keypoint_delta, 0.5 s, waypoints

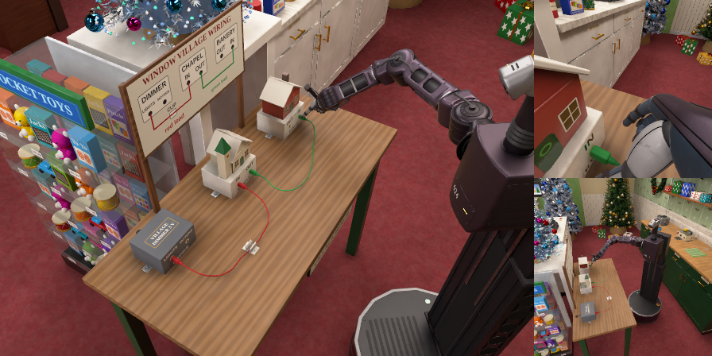R 156 1110 1373, -53 83 18, 51 14 85, 45, tips 14 0 105, 12 78 105, 5 37 60, -9 35 53, -18 33 47. Base. Camera 1189, 0 73 68, 100 0 0

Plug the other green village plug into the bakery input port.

R561432498496499496501501503t499500500i500500500m501500502r500499503l500500502 B500500500
